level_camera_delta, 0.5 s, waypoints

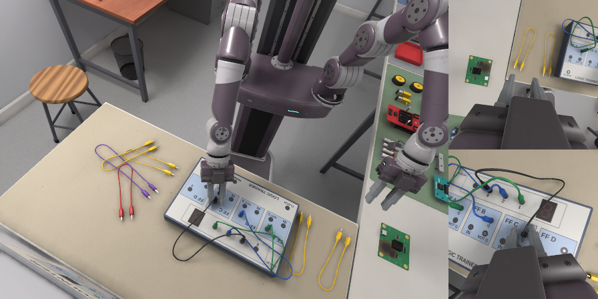R 66 731 300, 5 81 -58, -100 0 -9, 24. L 502 602 265, -17 91 -38, -92 0 40, 35. Base. Camera 806, 10 83 55, 99 -12 0

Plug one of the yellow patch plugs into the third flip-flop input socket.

R498482514500500500500 L500500501500500500501 B500500500
